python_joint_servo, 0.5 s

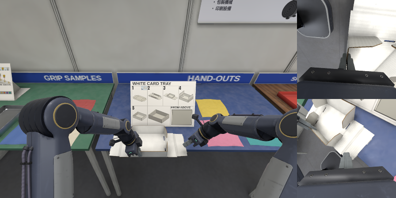R joints 17 35 5 98 13 44 -66, 501 -199 871, 12 51 -85, 69 -66 -30, 0. L joints -14 45 -4 101 6 34 96, 470 45 834, 0 -34 -94, 100 0 0, 2. Torso joints 483. Base. Camera 60 -1 1511, 80 0 -61, 0 -100 0
right.servo_j([0.292, 0.615, 0.090, 1.705, 0.234, 0.762, -1.145])
right.gripper.move(0.000)
left.servo_j([-0.243, 0.784, -0.075, 1.758, 0.098, 0.602, 1.678])
left.gripper.move(0.002)
torso.move(0.483)
base.move(0.000, 0.000, 0.000)

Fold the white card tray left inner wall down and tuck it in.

right.servo_j([0.339, 0.585, 0.064, 1.764, 0.347, 0.706, -1.011])
left.servo_j([-0.244, 0.784, -0.076, 1.757, 0.097, 0.603, 1.679])
left.gripper.move(0.000)
